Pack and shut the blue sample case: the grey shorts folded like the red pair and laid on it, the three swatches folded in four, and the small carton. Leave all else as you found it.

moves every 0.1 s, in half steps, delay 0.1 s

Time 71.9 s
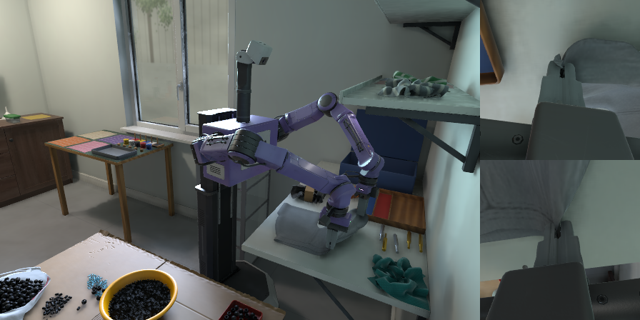C519 R582653459498600501586502450004e506564458 L627648506495600493430492429003e605548577

R482480511496500495500 L468466519496544499500
R480480512496500495500 L465468522496544499500
R478482512496500495500 L462470521496544499500
R478482510496500493500 L461474523498544501500
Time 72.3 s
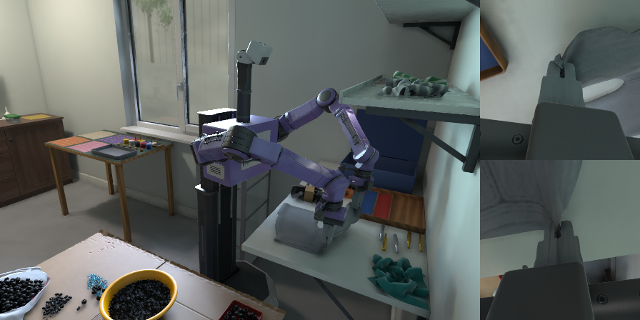C519 R579649461502600499586498450004e501560457 L621641510494599492412491453003e605544584

R478484512496500495500 L459474524498544499500
R477484513496500493500 L457476526498544499500
R475486515496500495500 L456478529496544499500e507492542
R473488516496500495500 L454482529496544499500e509496541
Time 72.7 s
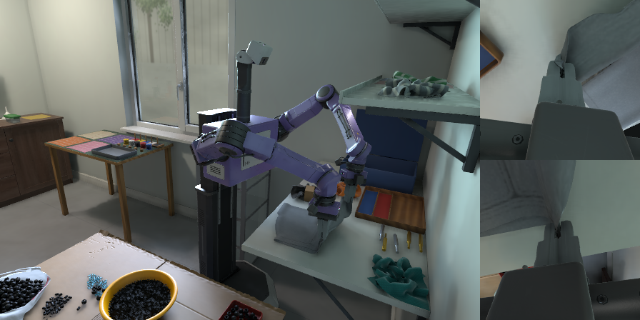C519 R575646463506600496586493450004e496556456 L614637514492599492403491479003e605541590

R475488515496500495500 L452484530496544499500
R473492516496500495500 L452488530496544499500
R473492514496500493500 L452490530496544499500
R471494516496500493500 L450492530496544499500
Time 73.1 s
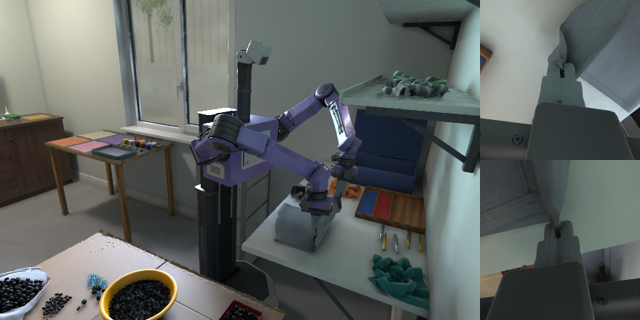C519 R571644466510599494586489450004e491552456 L605634519491599491401491506003e606540598

R471494516496500493500 L450492530496544499500
R471496516496500495500e470490498 L448496531496544499500
R471500516496500495500e472494497 L448500531496544499500
R471502514495500495500e472494497 L450504530495544497500
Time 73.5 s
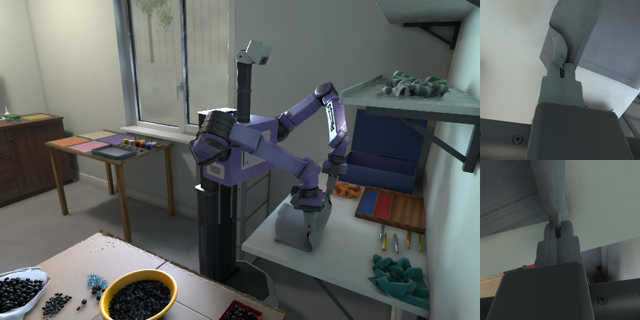C519 R566643469514599493585484450004e485550456 L598632523489599490405493529003e607540604

R471502514495500495500e475490501 L451506532495544497500
R471502514495500495500 L451508532495544497500
R471504516496500493500 L453510532496544499500
R473508516496500493500 L454514529496544499500e513516515
